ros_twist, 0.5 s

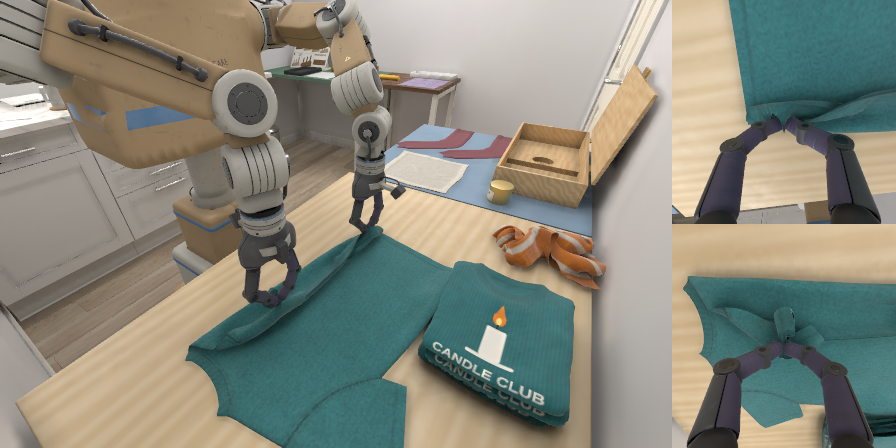R 453 -205 74, -1 0 -100, 17 99 0, 0, tips 0 -9 143, 0 7 143. L 460 81 50, 0 0 -100, -16 -99 0, 0, tips 0 9 143, 0 -8 144. Base. Camera 740 -439 468, -48 67 -57, 82 57 -1

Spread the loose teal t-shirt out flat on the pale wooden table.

right_twist: {linear: {x: 0.029, y: -0.004, z: -0.054}, angular: {x: 0.00, y: 0.00, z: 0.00}}
right_gripper: {position: 0.000}
right_thumb: {thumb_x: 0.000, thumb_y: 0.000, thumb_z: 0.000}
right_index: {index_x: 0.000, index_y: 0.000, index_z: 0.000}
left_twist: {linear: {x: 0.017, y: -0.003, z: -0.026}, angular: {x: 0.00, y: 0.00, z: 0.00}}
left_gripper: {position: 0.000}
left_thumb: {thumb_x: 0.000, thumb_y: 0.000, thumb_z: 0.000}
left_index: {index_x: 0.000, index_y: 0.000, index_z: 0.000}
cmd_vel: {linear: {x: 0.000, y: 0.000}, angular: {z: 0.000}}
